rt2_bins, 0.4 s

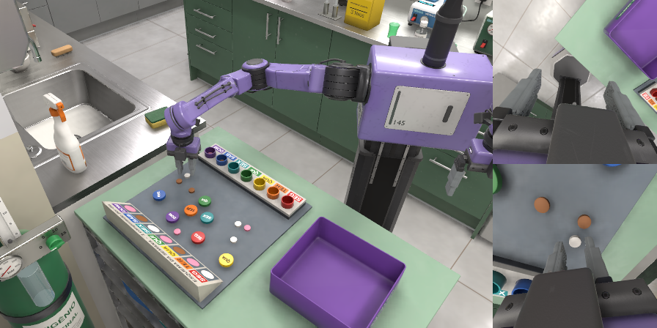R 255 -690 930, -1 0 -100, 1 -100 0, 30. L 487 44 1206, 0 0 -100, 0 -100 0, 94. Base. Camera 1191 -340 1845, -73 -12 -67, -17 98 1

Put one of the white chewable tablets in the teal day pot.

0 128 128 124 128 128 128 174 128 128 128 128 128 128 0 128 128 128
